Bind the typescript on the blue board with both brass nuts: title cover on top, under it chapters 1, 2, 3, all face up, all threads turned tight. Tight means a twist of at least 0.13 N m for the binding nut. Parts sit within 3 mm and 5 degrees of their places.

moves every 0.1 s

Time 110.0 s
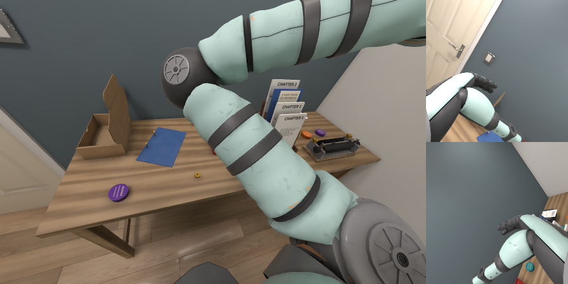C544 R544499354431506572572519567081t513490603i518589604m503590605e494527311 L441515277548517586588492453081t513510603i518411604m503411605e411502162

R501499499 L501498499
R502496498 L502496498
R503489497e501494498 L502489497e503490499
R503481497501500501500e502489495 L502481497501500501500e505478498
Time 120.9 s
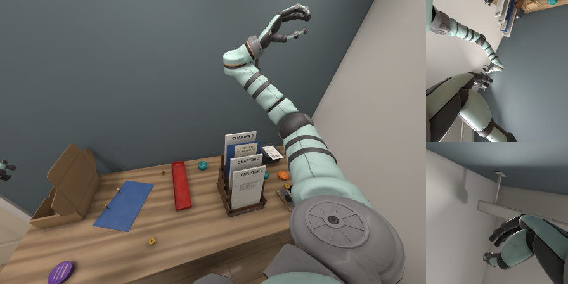C538 R560497380584484449508410543020t513523604i520556605m505556605e563557344 L402552292480468593402505480081t513524596i518398596m503397597e384592179

R503511509492510488500 L502519526501496482500
R502511509492511487500 L502523528499494483500
R503512509492511487500 L501527530498493483500
R503513508492510488500 L501532531496492484500
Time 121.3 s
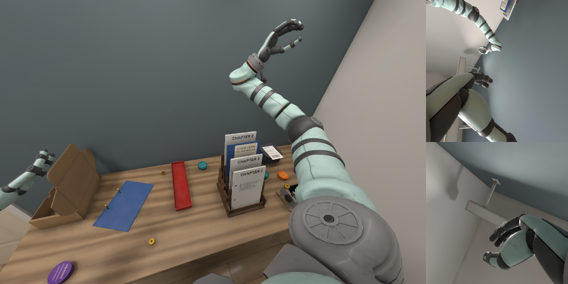C538 R560502384570461440499415553020t513523604i520556605m505556605e570558342 L402563306464477590409530472081t513524596i518398596m503397597e388602190

R502513508493510488500 L502535531493492485500
R502513508493510487500 L502537531491491486500
R502514507492510487500 L502540531490490488500
R503515507493510487500 L502542529488490489500
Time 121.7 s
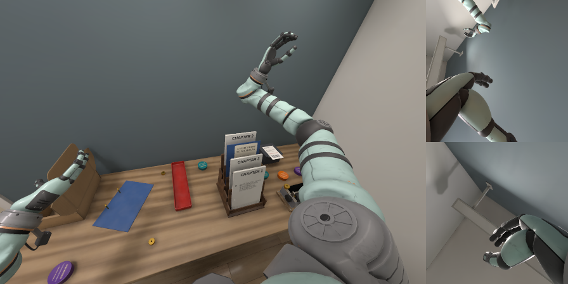C538 R560508388550442436492423563020t513523604i520556605m505556605e575559339 L403581320450497586421542456081t513524596i518398596m503397597e388603200

R503515507493510487500e510499495 L503542527487491490500
R502515506493510487500e510497495 L502543525486491491500
R502516505493510487500 L502544523485490492500
R502518505493510486500 L501544521484490493500
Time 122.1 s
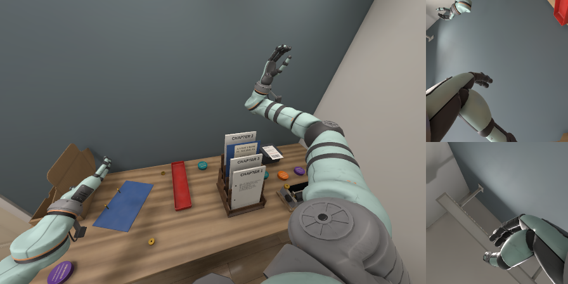C538 R560515392527427437487433573020t513523604i520556605m505556605e581559337 L404602332439521576434541436081t513524596i518398596m503397597e390603212

R502517505494509486500 L501542519484490493500
R502518504494509486500 L500541516485490493500e509499526
R502519504494509485500 L499539513485490494500
R502520503494509485500 L498536511485490494500
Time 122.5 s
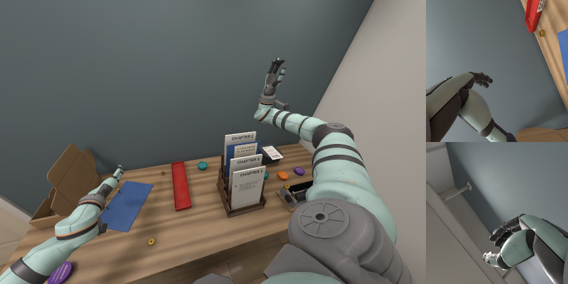C538 R560525395501418443484444581020t513523604i520556605m505556605e585559334 L403621338432543559449530419081t513524596i518398596m503397597e394604224

R501521502494509485500 L498535510485490493500
R501522502494508485500 L497533508485490493500
R502523502495508485500 L496531506486489493500
R502523500495507484500 L495529504487488493500
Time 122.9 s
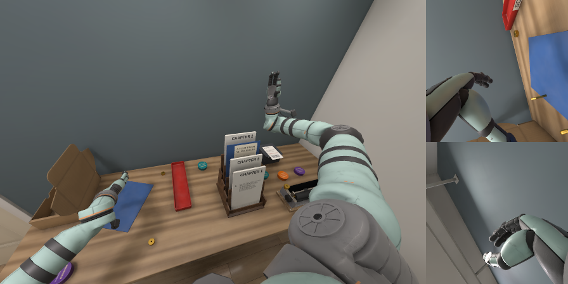C538 R560535397474416452483455588020t513523604i520556605m505556605e589558331 L402637342429561537465516407081t513524596i518398596m503397597e400605233

R502524499495507484500 L495526502488488493500
R502524499495507485500 L495523501489488492500
R502523499495506486500 L495520500490488492500
R501517498497504488500 L496514499492491494500
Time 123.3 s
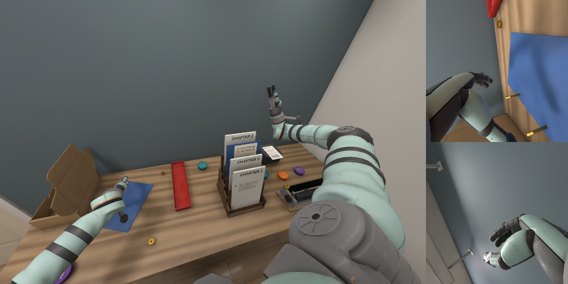C538 R560547398452421462482466592020t513523604i520556605m505556605e592558328 L399648342432572513483503401081t513524596i518398596m503397597e407606241

R500510497498503492500 L498507498495494496500
R500504498 L498502498
R500500498500500499500
hold
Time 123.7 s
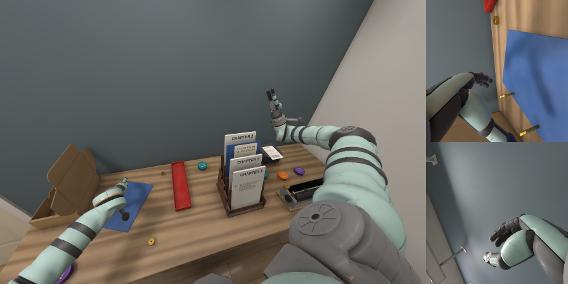C538 R560549398447423464482468593020t513523604i520556605m505556605e593557328 L399650341434574509487500401081t513524596i518398596m503397597e409606243

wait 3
R499497497
R499496496 L500497498
hold
hold
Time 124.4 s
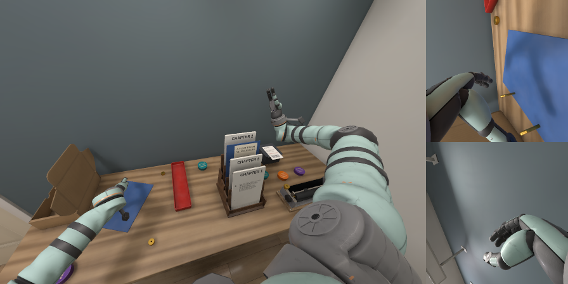C538 R560549398447423464482468593020t513523604i520556605m505556605e593557328 L399649341434574509487500401081t513524596i518398596m503397597e409606243

R500497498
hold
L500499498
L498503498e499497502
L495507498
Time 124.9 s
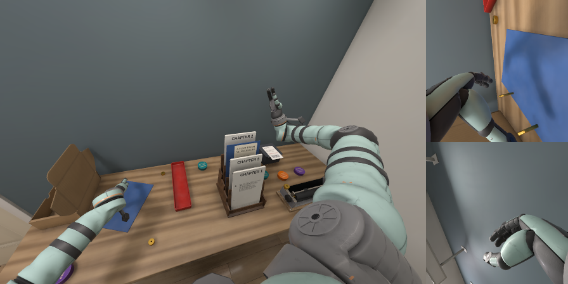C538 R560548398447423464482468593020t513523604i520556605m505556605e593557328 L398651341434574509487500401081t513524596i518398596m503397597e409606243

L492510499
L490512499
L489511500
L490510500
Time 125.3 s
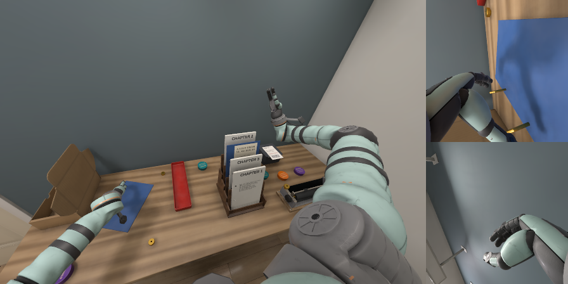C538 R560548398447423464482468593020t513523604i520556605m505556605e593557327 L395656341434574509487500401081t513524596i518398596m503397597e409605243

L492507500
L495504499
L497501499
hold
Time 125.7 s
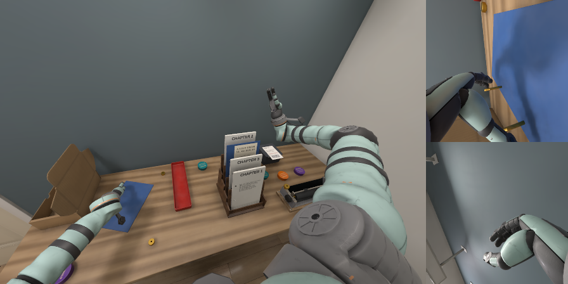C538 R560548398447423464482468593020t513523604i520556605m505556605e593557327 L392659342434574509487500401081t513524596i518398596m503397597e410605244

hold
Lt500499500i500501500
Lt500495503i500505504m500504504
Li500505503m500504503
Li500505503m500505503
Li500507504m500506503
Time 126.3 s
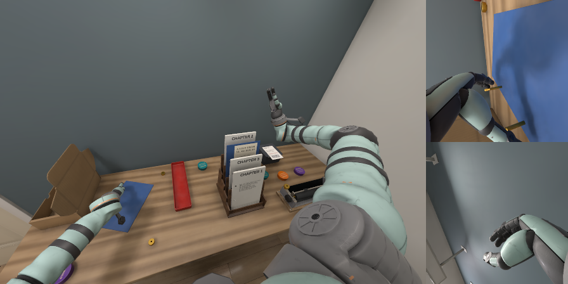C538 R560548398447423464482468593020t513523604i520556605m505556605e593557327 L392659342434574509487500401081t513520598i518403599m503401600e410605244

Lt500499501i500504503m500505503
Lt500498501i500504503m500505503
Lt500497501i500506503m500505503
Lt500497501i500507503m500505502
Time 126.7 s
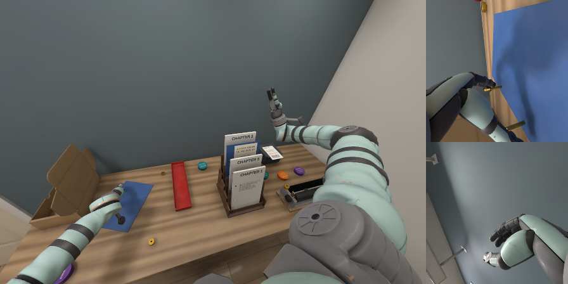C538 R560548398447423464482468593020t513523604i520556605m505556605e593557327 L392659342434574509487500401081t513517600i518408603m503407604e410605244

Lt500496502i500507503m500505502
Lt500497502i500501500m500505501
Lt500497502i500499499
Lt500496502m500505500
